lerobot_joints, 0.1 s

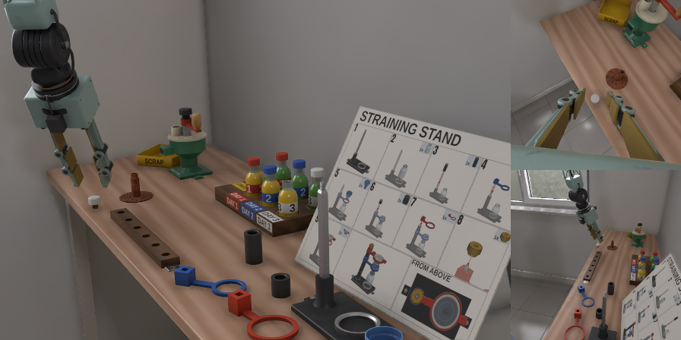R joints -52 60 104 -1 -10 1, 590 714 81, 27 35 -90, 79 -62 0, 55. Torso joints 260. Base. Camera 230 -920 554, 40 87 -28, 90 -43 -5
{"j1.pos": -51.9, "j2.pos": 59.8, "j3.pos": 103.9, "j4.pos": -0.8, "j5.pos": -9.8, "j6.pos": 0.9, "grip.pos": 31, "t1.pos": 259.9, "forward.pos": 0.0, "left.pos": 0.0, "turn_left.pos": 0.0}

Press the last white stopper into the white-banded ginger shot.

{"j1.pos": -51.8, "j2.pos": 59.8, "j3.pos": 103.9, "j4.pos": -1.4, "j5.pos": -9.8, "j6.pos": 1.5, "grip.pos": 31, "t1.pos": 259.9, "forward.pos": 0.0, "left.pos": 0.1, "turn_left.pos": 0.0}
